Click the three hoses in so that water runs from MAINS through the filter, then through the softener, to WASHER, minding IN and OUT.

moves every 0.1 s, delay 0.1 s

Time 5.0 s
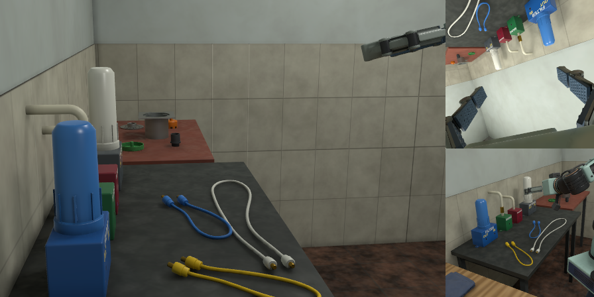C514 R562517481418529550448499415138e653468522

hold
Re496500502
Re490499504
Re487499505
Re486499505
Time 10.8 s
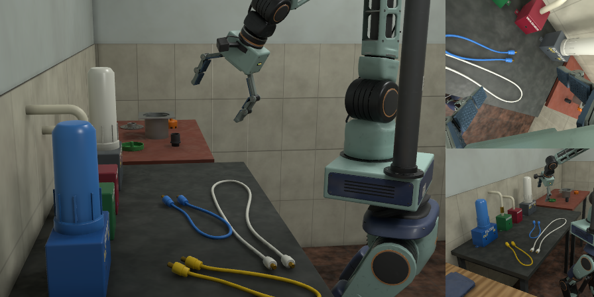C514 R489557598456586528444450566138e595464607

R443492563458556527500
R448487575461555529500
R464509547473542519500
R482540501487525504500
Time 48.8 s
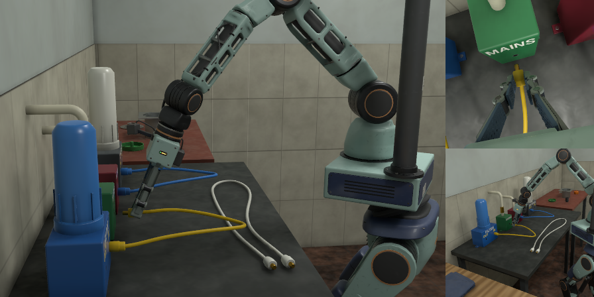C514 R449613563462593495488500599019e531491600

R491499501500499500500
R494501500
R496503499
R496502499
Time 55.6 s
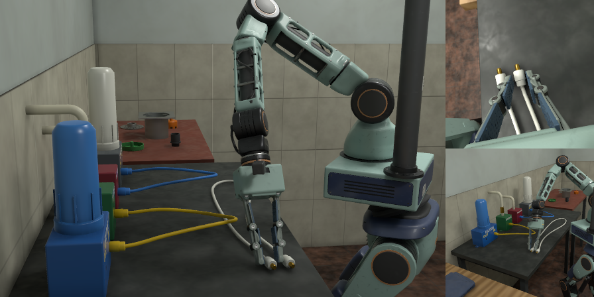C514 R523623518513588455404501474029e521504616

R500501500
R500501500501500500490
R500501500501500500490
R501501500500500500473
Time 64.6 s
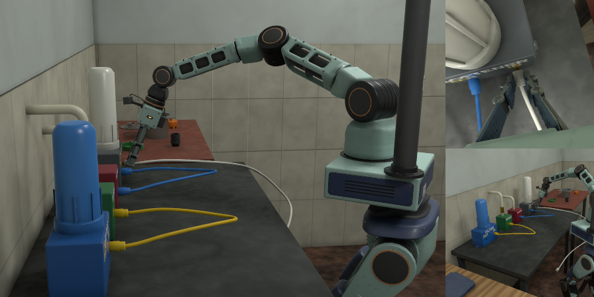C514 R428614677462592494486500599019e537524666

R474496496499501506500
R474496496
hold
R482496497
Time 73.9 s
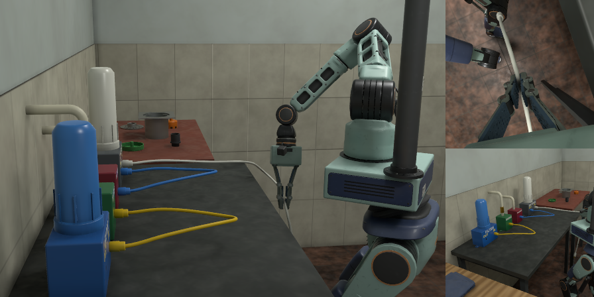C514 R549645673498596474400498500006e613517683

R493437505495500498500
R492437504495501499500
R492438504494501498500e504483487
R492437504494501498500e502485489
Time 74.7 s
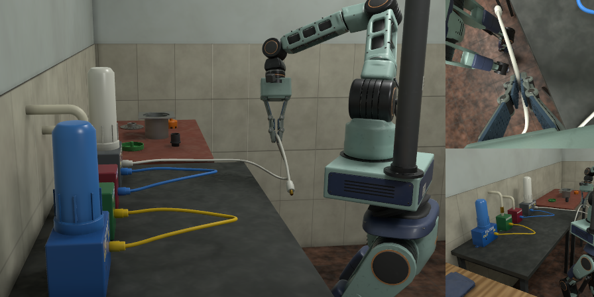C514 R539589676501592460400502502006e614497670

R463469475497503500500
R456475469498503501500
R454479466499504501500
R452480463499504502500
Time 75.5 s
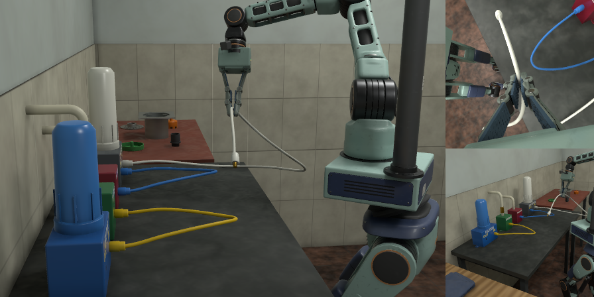C514 R502568648496590456401501512006e589490666

R471489451500505501500
R479494445500505501500
R486498441500505501500
R490499438501506500500
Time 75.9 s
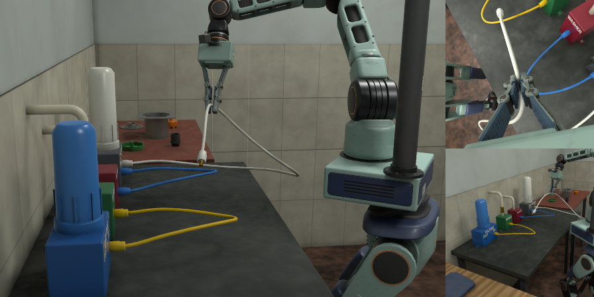C514 R491564630493590457402501518006e583486661

R491500436501506500500
R491500436501506500500
R492501438500506501500
R496502439500506500500
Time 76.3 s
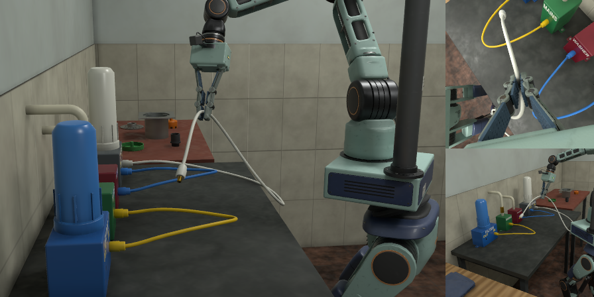C514 R486564602489591459404500527006e577478649

R501504439501507500500
R508508440502508499500
R514511441502508499500
R518512443502508499500
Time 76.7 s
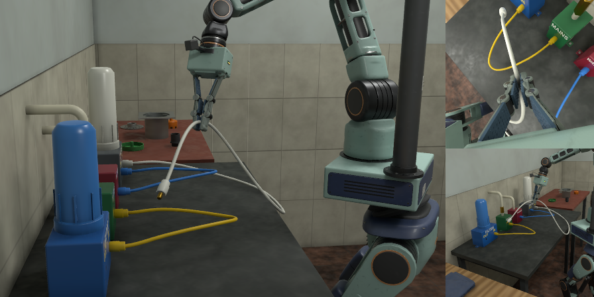C514 R487567573485592463408500538006e573471630

R520514442502509499500
R521515444503509499500
R521517449503509499500
R521524456502509499500
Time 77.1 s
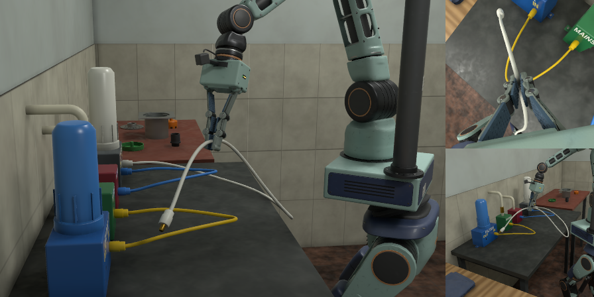C514 R495572551483593469413500549006e573468616

R523532463502509498500
R524542471502509497500
R525549479503508497500
R524553485503508497500
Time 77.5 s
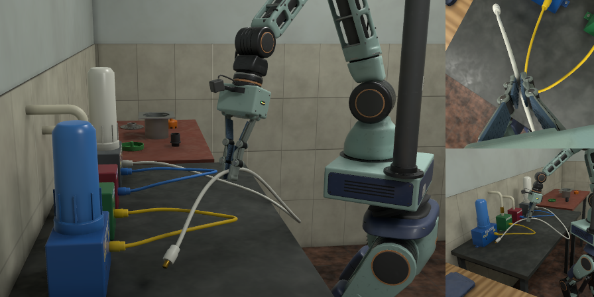C514 R504586535482595475420500560006e565469606

R523553488503507497500
R519548491503506498500
R515543495503504498500
R509535497502502499500
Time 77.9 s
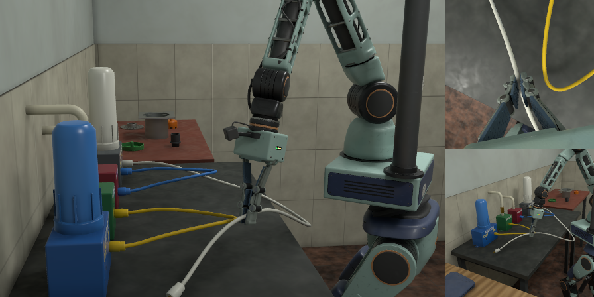C514 R513608530483597482427500568006e554475592

R505528499
R503518500
R502512501
hold
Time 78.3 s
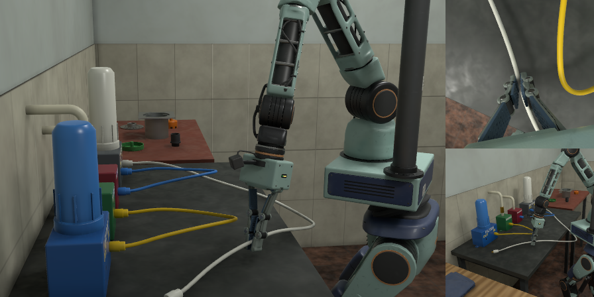C514 R516621529484597484428500569006e550479583

R500501500
hold
hold
hold
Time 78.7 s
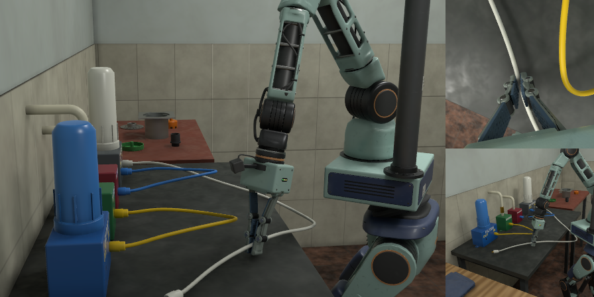C514 R516622529484597484428499569006e550480581

R500500500500501499500
R500500500500501499514
hold
R500499500500500500524
R500498500
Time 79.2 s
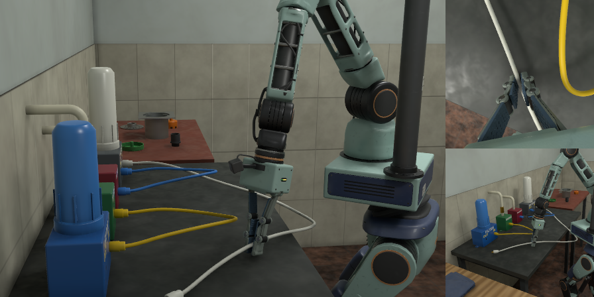C514 R516622529484597484428500570012e549480582

R500495500500500500508
R500489500
R498482499
R494476493499500501500
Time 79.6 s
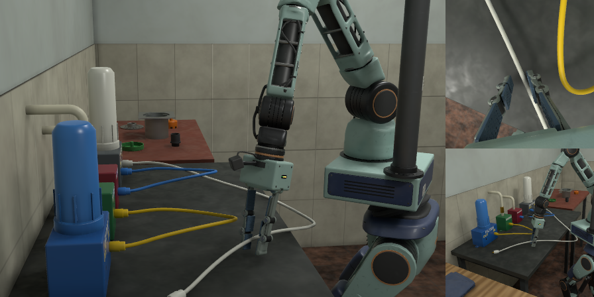C514 R516620529484597484428500570031e550479584

R488473485498499502500
R480476473496498503500e496501508
R472480464494497504500
R466485457493497506500
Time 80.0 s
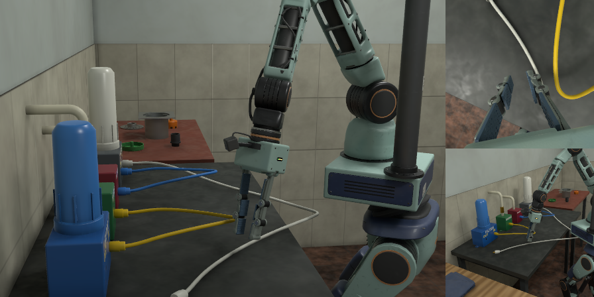C514 R511609522482596480427500569032e551477589

R463487451492497507500
R464493451492497507500
R465499456493497506500
R470508461494498505500
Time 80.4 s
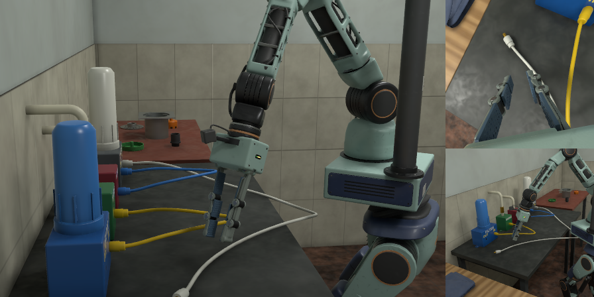C514 R495604503475592470424501565032e544483583

R473515465495499505500
R478520470497499504500
R482519476498499503500
R487515485
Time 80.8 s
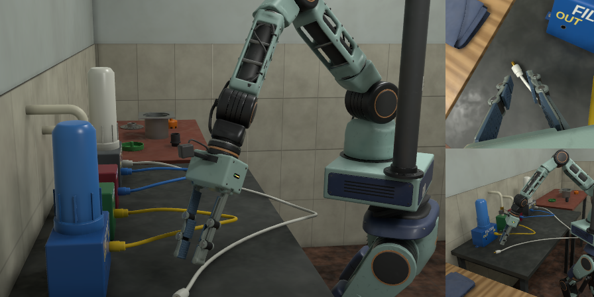C514 R484609487470588464423500563032e537492573

R492510490498500501500
R497505495
hold
R500500500
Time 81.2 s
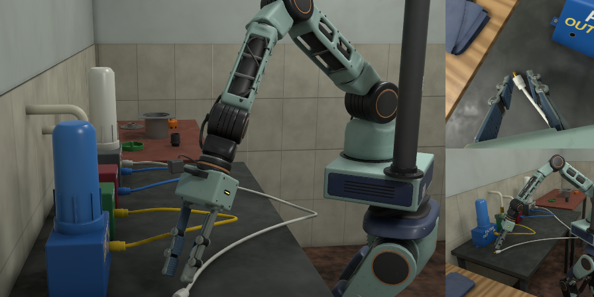C514 R480614482469587462422500563032e534497569

hold
R500501501501499500500
R501503501501494500500
R502507502501489499500
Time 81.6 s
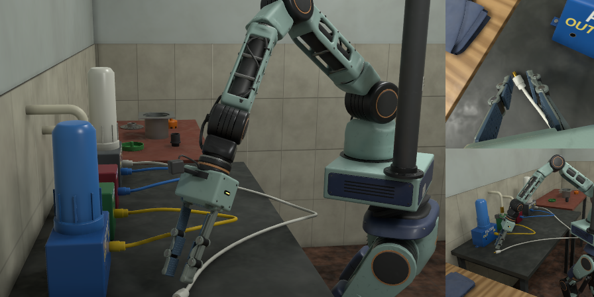C514 R480614483470587462421500562032e534497569

R503512503502484499500
R504515502502481499500
R502515500501486499500
R499514499500493500500
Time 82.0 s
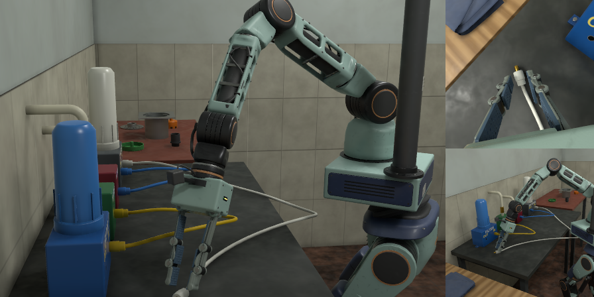C514 R481620483480589458409500542032e525504576

R500511498500497500500
R500508499500499500468
hold
hold
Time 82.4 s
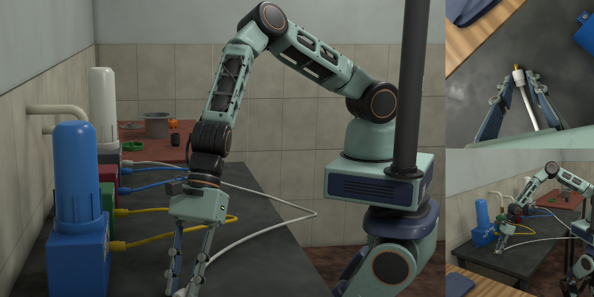C514 R481624483482589458407500538025e521509577

R500501499
hold
hold
hold
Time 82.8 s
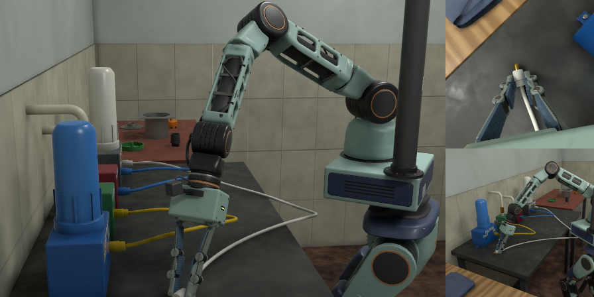C514 R481624483482589458408500538019e521509577

hold
R499496500500501500500
R498491501500503499500
R495482503501507498500
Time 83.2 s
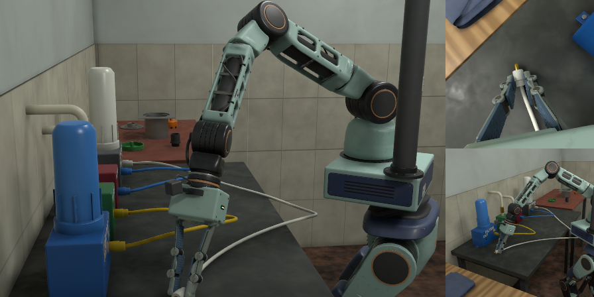C514 R481623483482589458408500539019e522509577

R491476505502512498500
R488475507503519497500e513484494
R488479508504524496500
R487485508504527496500
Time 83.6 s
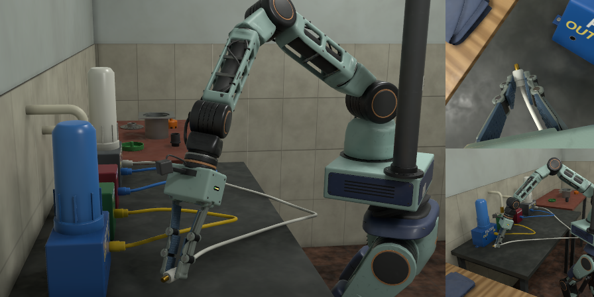C514 R477613485477591465419502558019e526503577

R488491507504529497500
R488495507503530499500
R488496507502530500500
R487499506501528501500
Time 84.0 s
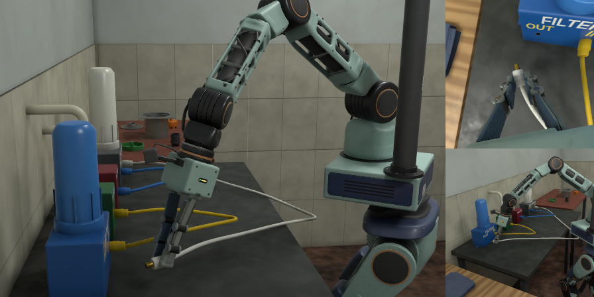C514 R471609489469593481451501587019e533500567

R484503504501524502500
R482507502501519502500
R481508500500514502500
R485508500500508501500
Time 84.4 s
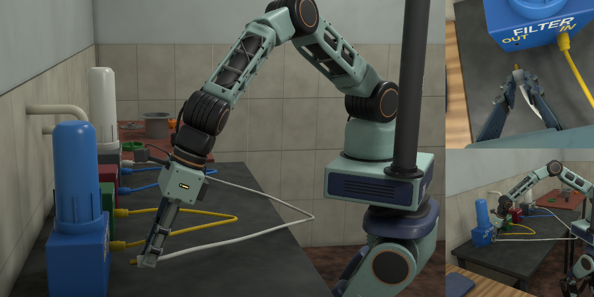C514 R464611490463593494482499598019e536503558

R489506499500503501500
R494503499
hold
hold
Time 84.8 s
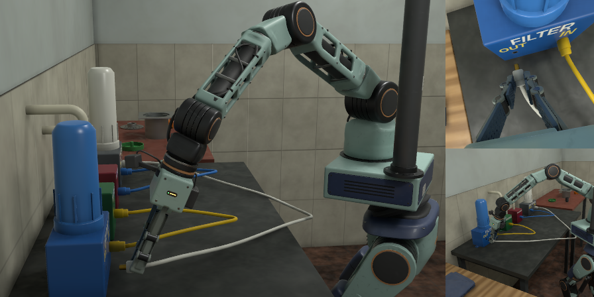C514 R460613490461592496486499599019e534508555

R500500500500501500500
hold
R498500500
R494499500
R491498500500501499500
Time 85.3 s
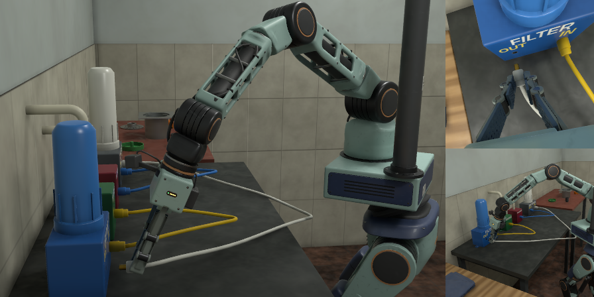C514 R460613490461592496487499599019e534509555

R488499500499501498500
R489500500
R492501500
R495501500
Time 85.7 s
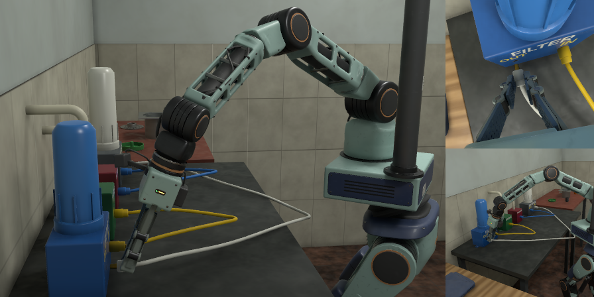C514 R456613490463593495488500599019e531511556

R496502500
R495502500
R494500499
R493500499500500501500
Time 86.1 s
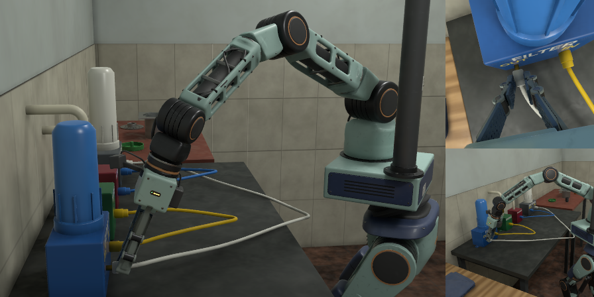C514 R454613490463593495488500599019e530513555

R491500499
R491500499
hold
hold
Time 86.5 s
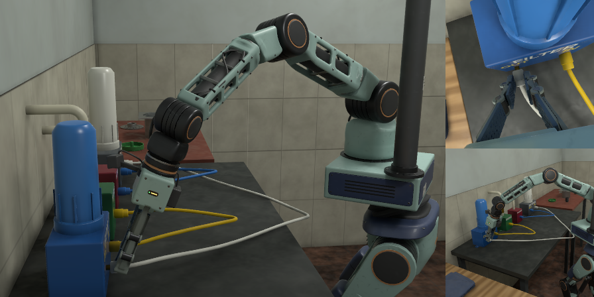C514 R453613490463593496488499599019e530515555

hold
R490499499499500503500
R484497498
R479496497499500504500
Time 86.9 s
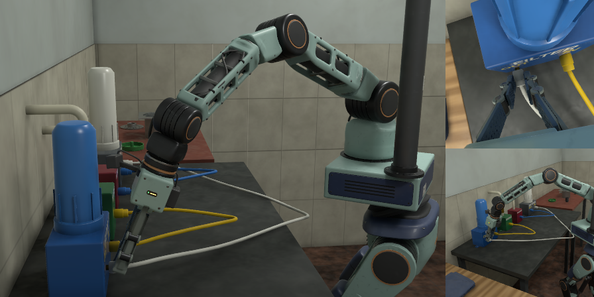C514 R452613490462593496488499599019e530515555

R474495496
R474495496498500506500
hold
R482496497498500505500
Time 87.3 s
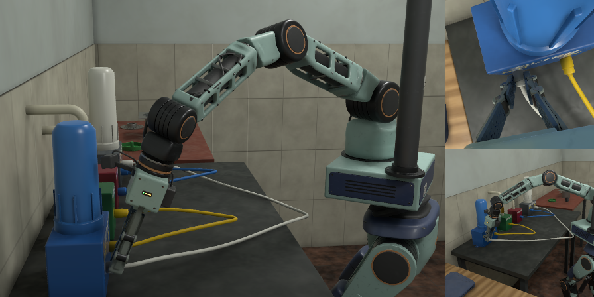C514 R451613489463593497488499599019e529518554

R487497498498500503500
R495499499499500502500
R502501500499500500500
R503501501
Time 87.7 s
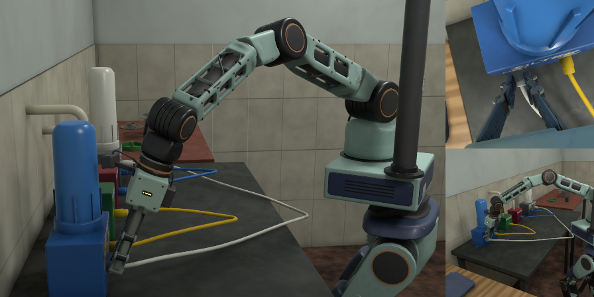C514 R451613489463593497488499599019e529517554

R503501501
R503501501500500499500
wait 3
R503501500
R503501500501500499510
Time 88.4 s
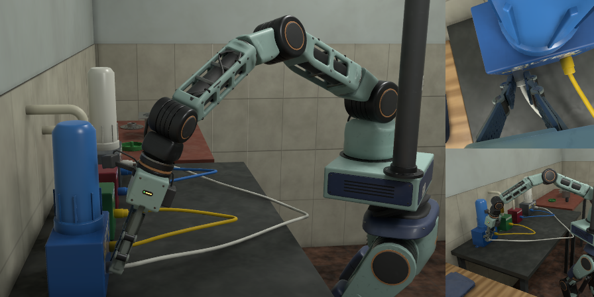C514 R451613489463593495488500599019e529515555

R502501500501500499505
R501501500500500499515
R499498500
R501495500500500500510
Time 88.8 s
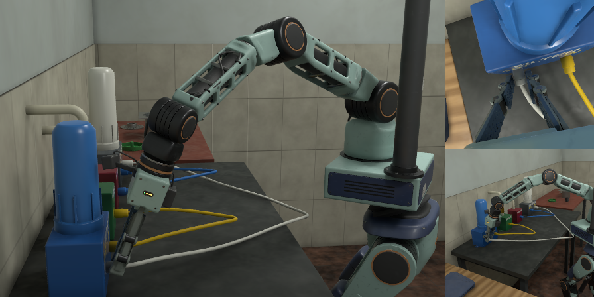C514 R451613489464593496488500599030e529516555

R505488500
R511481501
R519473503
R528466504e516467513
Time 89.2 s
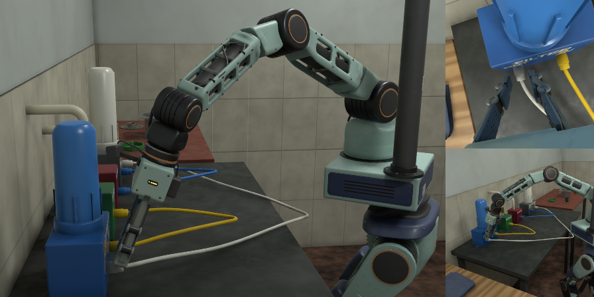C514 R454607490464593496488500599036e531512556

R537461505
R542459507
R541462505
R535468505
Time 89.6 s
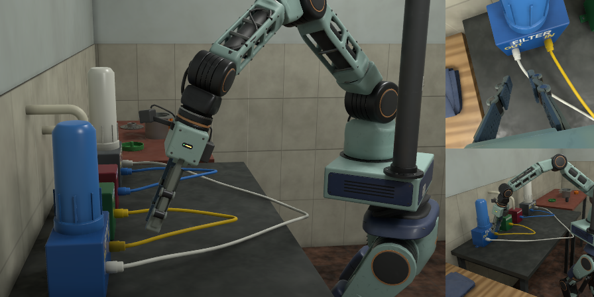C514 R472589492463593495488500599036e543492564

R525477504
R516486502
R508494500
hold
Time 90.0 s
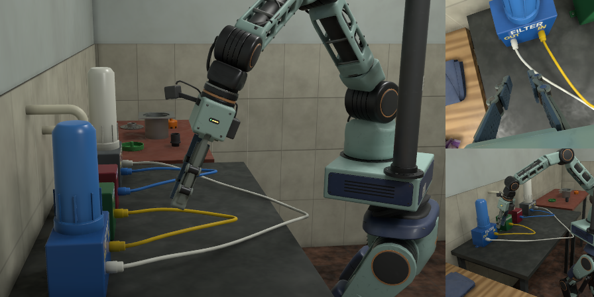C514 R480582493464593496488500599036e549487566

hold
hold
hold
hold
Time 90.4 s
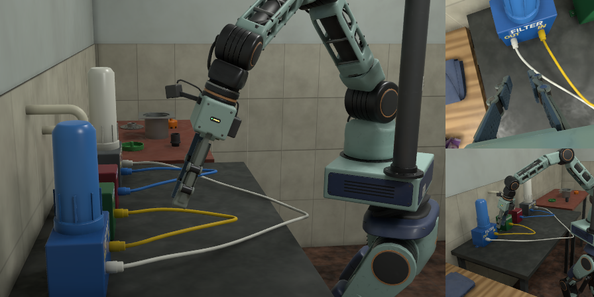C514 R480582493464593496488500599036e549486566

hold
hold
hold
hold
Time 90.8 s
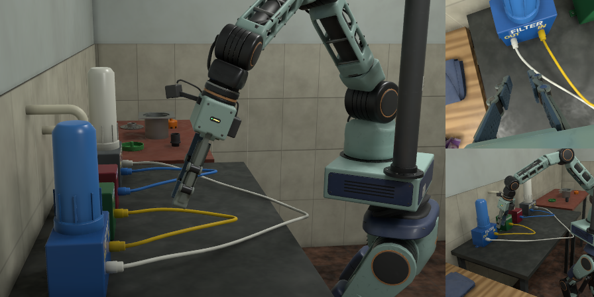C514 R480582493464593496488500599036e549486566

hold
hold
hold
hold
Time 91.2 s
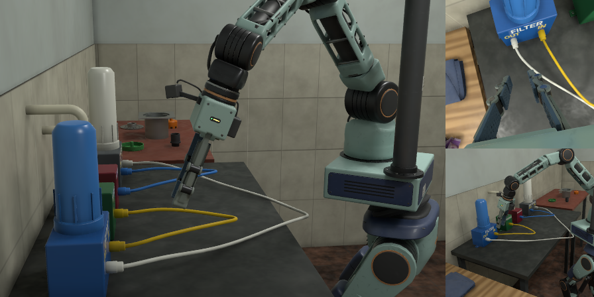C514 R480582493464593496488500599036e549486566

done
